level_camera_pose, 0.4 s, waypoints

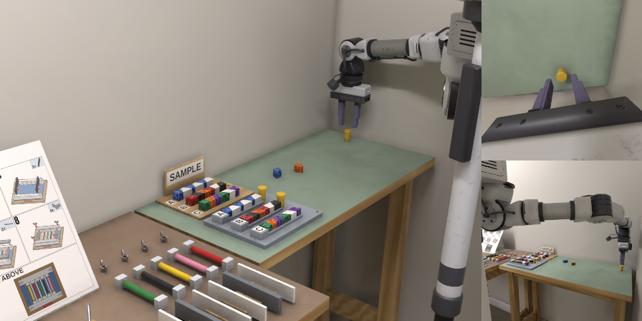R 337 640 1981, 1 100 0, -82 0 57, 35. Base. Camera 701, 0 36 93, 100 -1 0
R584660745501600500418500557035 B500500500

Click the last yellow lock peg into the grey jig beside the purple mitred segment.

R584664745
